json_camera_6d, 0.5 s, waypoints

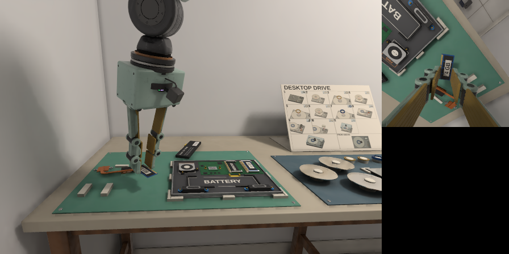R -123 87 502, -18 89 42, -72 17 -67, 28. Base. Camera 288, 1 -97 -25
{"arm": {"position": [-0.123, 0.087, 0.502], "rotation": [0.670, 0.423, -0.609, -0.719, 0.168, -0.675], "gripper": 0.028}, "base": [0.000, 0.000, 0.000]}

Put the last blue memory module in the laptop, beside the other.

{"arm": {"position": [-0.057, 0.082, 0.526], "rotation": [0.951, 0.289, -0.109, -0.183, 0.244, -0.952], "gripper": 0.023}, "base": [0.000, 0.000, 0.000]}
